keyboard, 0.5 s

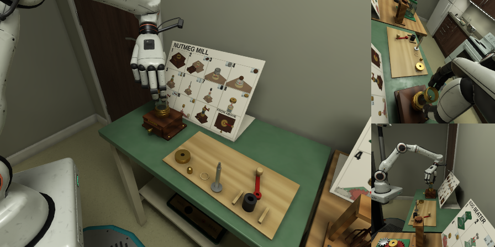R -101 352 643, 0 100 -1, 8 -1 -100, 49, tips 21 32 176, 34 102 178, 9 102 178, -14 58 92, -31 56 83. Base. Camera 513, -1 61 79, 100 2 0

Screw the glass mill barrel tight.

> s4 q54 ring 0 -1 1 little 1 -1 1
